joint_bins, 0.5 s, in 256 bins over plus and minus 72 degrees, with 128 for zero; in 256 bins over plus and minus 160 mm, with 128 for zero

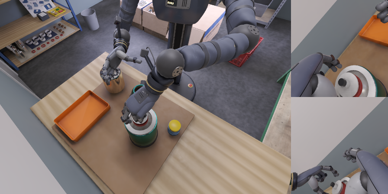R joints 15 22 -22 123 2 -40 112, 581 -91 297, 57 82 -4, 82 -57 0, 96, tips 15 -26 115, 21 119 116, 4 119 117, -13 120 113, -28 116 94. L joints 80 13 -68 60 69 -65 4, 702 11 237, 0 0 -100, -78 62 0, 72, tips 15 -3 124, 24 -90 125, 6 -90 125, -10 -40 66, -21 -39 60. Torso joints 701. Base. Camera 901 138 701, -49 -23 -84, -35 94 -6

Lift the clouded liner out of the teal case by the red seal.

128 128 128 128 128 128 128 255 128 128 128 128 128 128 128 128 128 128 128 128 128 128 128 123 128 123 127 127 136 128 112 128 118 128 128 137 128 128 137 128 128 128 128 128 128 128 127 128 128 128
